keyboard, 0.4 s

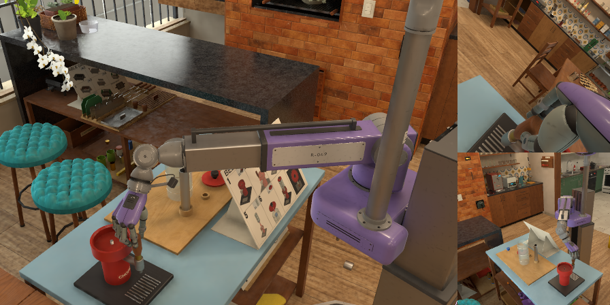R -245 877 912, 1 100 0, -40 0 -92, 22, tips 15 29 122, 21 65 123, 4 66 124, -13 62 119, -28 63 108. Base. Camera 1096, 0 54 84, 100 -1 0

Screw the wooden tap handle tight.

> s2 i1 e43 l1 x17 thumb 2 13 -6 index 0 -9 -2 middle 1 -6 -2 ring 0 -2 0
